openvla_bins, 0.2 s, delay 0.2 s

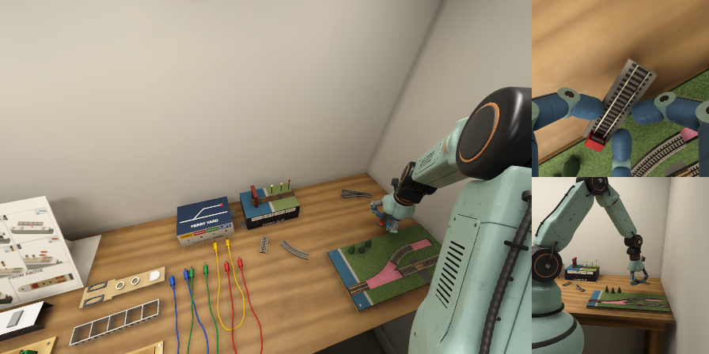R 436 156 738, 10 61 78, 73 49 -48, 26, tips 0 -25 133, 16 10 132, -15 10 132. Base. Camera 682, 0 -73 -68

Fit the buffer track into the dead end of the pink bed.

135 128 123 132 114 85 19 128 128 128 128 128 128 128 128 128 128 128 128
